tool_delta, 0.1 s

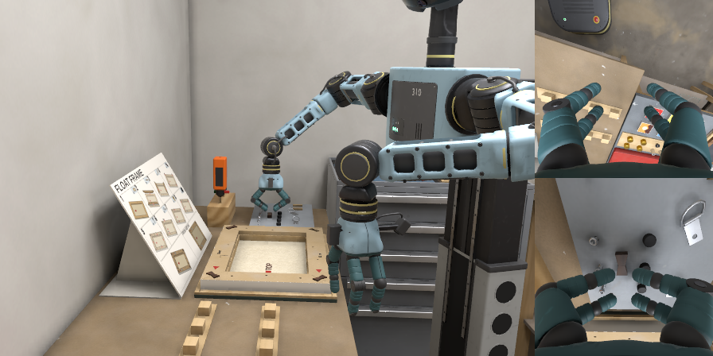R 15 483 1598, -1 99 -10, 100 0 -3, 18, tips 19 -17 109, 19 17 109, -19 17 109, -19 -17 109. L 147 367 754, 0 100 0, 24 0 -97, 59, tips 18 38 131, 19 -38 131, -19 -38 131, -19 38 131. Base. Camera 503, 0 22 98, 100 -1 0

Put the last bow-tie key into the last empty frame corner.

R498500500500500500501t500500500i500500500m500500500r500500500 L500500500500500500501i500499500m500500500r500500500 B500500500
